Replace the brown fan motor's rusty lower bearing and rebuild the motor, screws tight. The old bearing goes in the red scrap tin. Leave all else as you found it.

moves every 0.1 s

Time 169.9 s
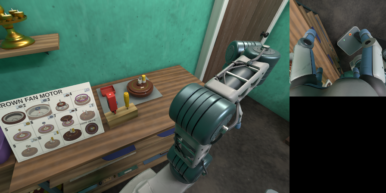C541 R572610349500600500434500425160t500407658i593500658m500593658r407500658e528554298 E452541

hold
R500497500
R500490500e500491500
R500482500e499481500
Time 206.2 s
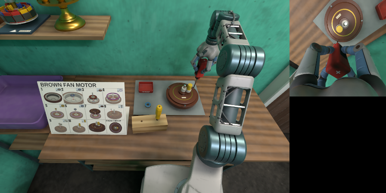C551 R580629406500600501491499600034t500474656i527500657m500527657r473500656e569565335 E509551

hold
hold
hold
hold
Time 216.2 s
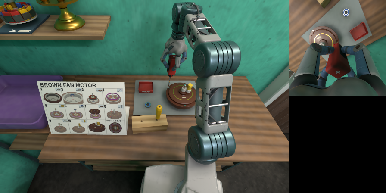C551 R537621403500600500483500599034t500474656i527500657m500527657r473500656e548561332 E509551

R478496469500467500500
R475496464500466500500
R475496463500466500500
R475497463500465500500
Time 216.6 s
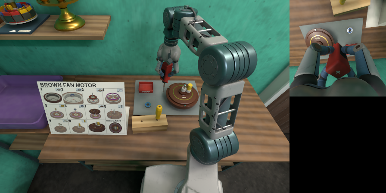C551 R526620387500600501433500574034t500474656i527500657m500527657r473500656e548554319 E509551

R475497463499465500500
R474496463499465500500
R474496463499465500500
R474497463500466500500
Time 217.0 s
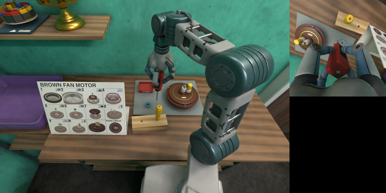C551 R515619371500600500405500531034t500474656i527500657m500527657r473500656e549551308 E509551

R474497463500466500500
R474496463499465500500
R474496463499465500500
R475497464499466500500
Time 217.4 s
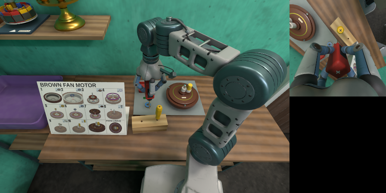C551 R504618355500600501402500480034t500474656i527500657m500527657r473500656e551550300 E509551

R478497467499466500500
R481498472500469500500
R486500480500478500500
R490502486499487501500
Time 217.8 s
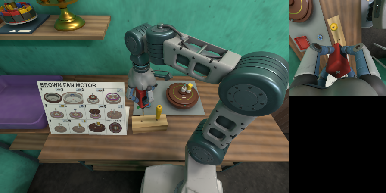C551 R496618344500600501417501444034t500474656i527500657m500527657r473500656e551549297 E509551

R494505491
R497508494500499500500
R498505497
hold
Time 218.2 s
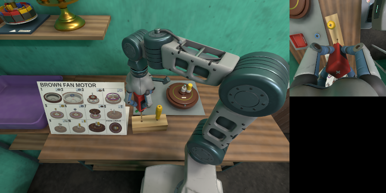C551 R495621342500600500419500441034t500474656i527500657m500527657r473500656e551549297 E509551

hold
hold
hold
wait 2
R500505500t500536476i449500458m500449458r550500459
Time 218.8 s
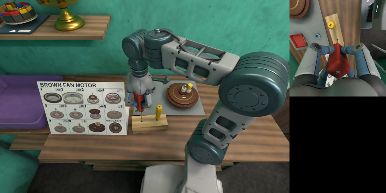C551 R495620342500600500419500442034t500474656i527500657m500527657r473500656e551549297 E509551

R499510500t500532481i454500466m500454466r545500467
R500513501t500527486i460500474m500460474r539500475
R500514500t500522490i467500481m500467481r532500482
R501515500t500517493i475500487m500475487r525500488
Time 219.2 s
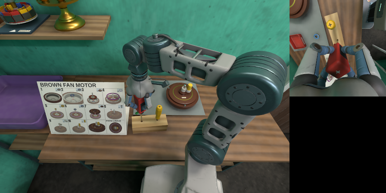C551 R495626342500600500419500442035t500473656i527500657m500527657r473500657e550549298 E509551

R501515500t500515494i478500490m500478490r522500490
R501515501t500514495i480500491m500480491r520500491
R501516500t500513495i481500492m500481492r518500492
R501520500t500512495i482500492m500482492r517500492
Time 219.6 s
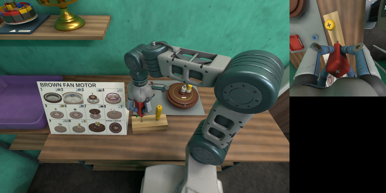C551 R495633342500600500419500442036t500473657i528500657m500528657r472500657e550549299 E509551

R501523500i483500492m500483492
R501519500i483500493m500484493r516500493
R500513500t500511495i484500493
R500506499r515500493
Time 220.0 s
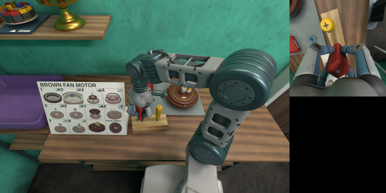C551 R495642342500600500419500442036t500473657i528500657m500528657r472500657e548550300 E509551

hold
Rt500511496m500485493
Ri485500493r515500494
R501501500t500508497i488500495m500488495r511500495
Rt500503499i496500499m500496499r504500499
Rt500499500i501500500m500501500r499500500
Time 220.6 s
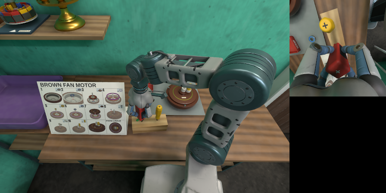C551 R495642342500600500419500442037t500472657i528500657m500528657r472500657e548550301 E509551

Rt500497500i503500500m500503500r497500500
Rt500495500i505500500m500505500r495500500
Rt500488500i512500500m500512500r488500500
Rr490500500
